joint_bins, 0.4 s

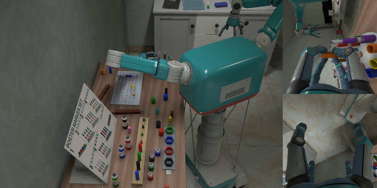R joints 137 91 -121 129 116 -77 -19, 342 -320 226, 1 0 -100, 31 95 0, 126, tips 0 -73 123, 72 0 123, 0 72 123, -72 0 123. L joints 86 74 -112 99 18 65 91, 404 195 156, -20 -97 -11, -63 22 -75, 18, tips 0 16 123, 17 0 122, 0 -16 122, -18 0 122. Torso joints 351. Base. Camera -950 879 1259, 68 -28 -68, -41 -91 -4

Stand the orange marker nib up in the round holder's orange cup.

130 129 129 127 130 125 127 255 128 128 128 128 128 128 128 128 128 128 128 128 125 127 124 132 143 123 125 7 128 128 128 128 128 128 128 128 128 127 128 129 124 128 128 128
